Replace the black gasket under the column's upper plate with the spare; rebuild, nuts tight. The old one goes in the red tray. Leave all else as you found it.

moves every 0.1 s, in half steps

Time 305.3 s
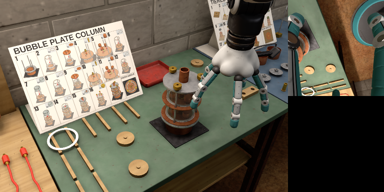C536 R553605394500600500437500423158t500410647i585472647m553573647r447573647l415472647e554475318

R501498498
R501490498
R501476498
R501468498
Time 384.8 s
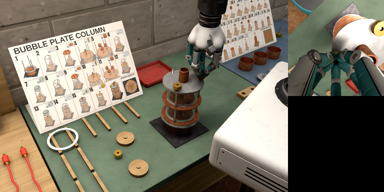C536 R544610436500600500439500580010t500487647i513496647m508510647r492510646l489495647e572467381

R499510502500392500500
R499512502500392500500i498501499
R499510502500392500500l497504501
R500510500498392499500l497505500
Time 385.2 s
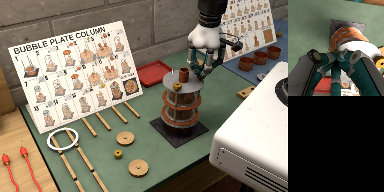C536 R544610436500600501401500512010t500487647i514496647m508510647r492511646l489495647e572467381

R500510500498394499500i497501498
R500510500500394500500
R500510500500392500500i497501498m500502501
R500510500500392500500m500503501l497503501
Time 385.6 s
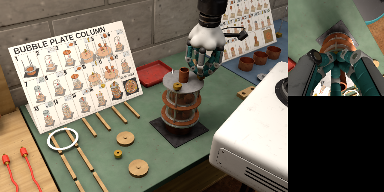C536 R544610436500600500422500438010t500487647i513496647m507510646r492510646l488497646e572467381

R500510500498392499500i496501498
R500510500500392500500
R500510500500394500500m500503502
R500510500500394500500l496503502
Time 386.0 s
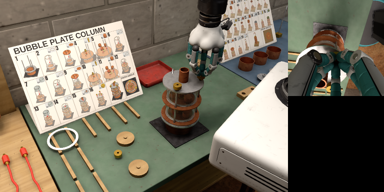C536 R544610436500600500489500401010t500487647i513496647m507510646r492510646l488497646e572467381

R500510500500406500500i495501498r501500501
R500510500500444500500l496502502
hold
Rr501500500
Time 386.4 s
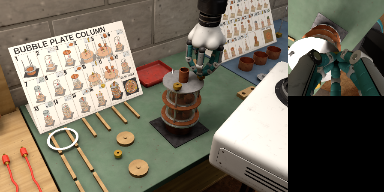C536 R544610436500600500522500403010t500487647i513496647m507510647r492510647l488497647e572467381

hold
R501508498l496501501
R501500498i494501497
R501494498500512500500
R501494498500552500500i495500498m501502501l500499500
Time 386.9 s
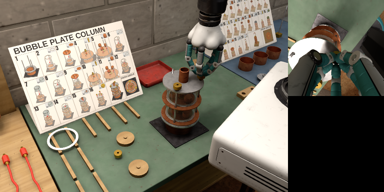C536 R544609436500600500513500401011t500487647i510497646m508512648r492511647l485498647e573467380

R500496500500588500500i501499501m500499500l502498500
R502498501500600500500i502499501m500498499l503499499
R502500501500604500500
R502500501500604500500
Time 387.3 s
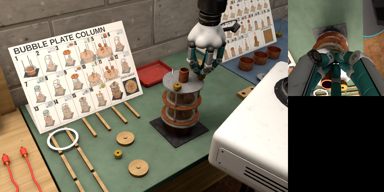C536 R544609436500600500450500414011t500487647i512496647m508511647r493511647l487496647e573467380

R500498500500604500500
R501498498500606500500
R503500499500606500500
R502500501500604500500
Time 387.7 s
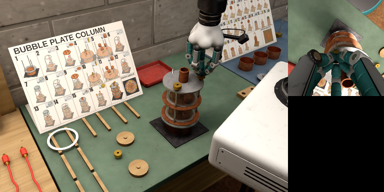C536 R544609436500600500401500485010t500487647i512496647m508511647r493511647l487496647e573467380

R502500501500604500500
R503500499500604500500
R503500499500604500500
R500498500500604500500
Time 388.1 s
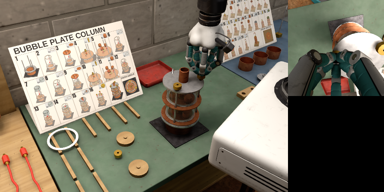C536 R544609436500600500420500560010t500487647i512496647m508511647r493511647l487496647e573467380

R500498500500604500500
R503500499500604500500
R503500499500606500500
R502500501500606500500
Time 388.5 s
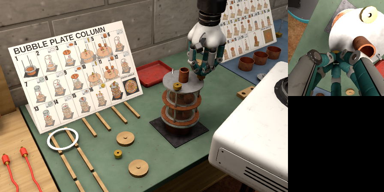C536 R544609436500600500477500597010t500487647i512496647m508511647r493511647l487496647e573467380

R502498501502604501500
R503498499502604501500
R501500498500604500500
R500500500500604500500
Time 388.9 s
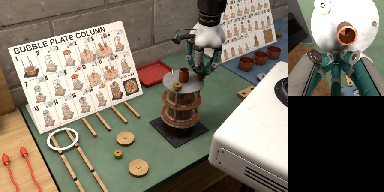C536 R544609436501600500561500579010t500487647i512496647m508511647r493511647l487496647e573467380

R502498501500604500500
R503498499502604501500
R503500499502606501500
R501500498500606500500
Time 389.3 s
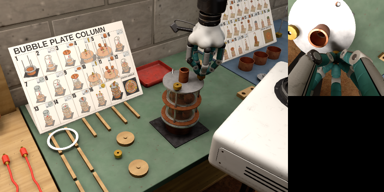C536 R544609436500600501598500522010t500487647i512496647m508511647r493511647l487496647e573467380

R502498501500604500500
R502498501500604500500
R502500501500604500500
R501500498502602501500
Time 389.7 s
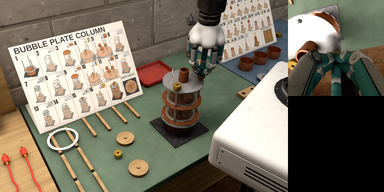C536 R544609436500600500578500438010t500487647i512496647m508511647r493511647l487496647e572467380

R501506498502570501500
R503514499500524500500
R502512501500470500500
R502510501500422500500
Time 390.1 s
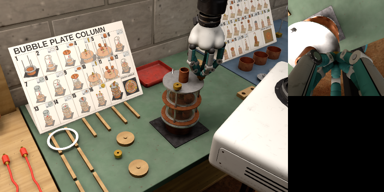C536 R544610436500600501576500435010t500487647i512496647m507511647r492510646l488496646e572467381

R502510501500400500500
R502510501498394499500
R502510501498394499500
R502510501500394500500
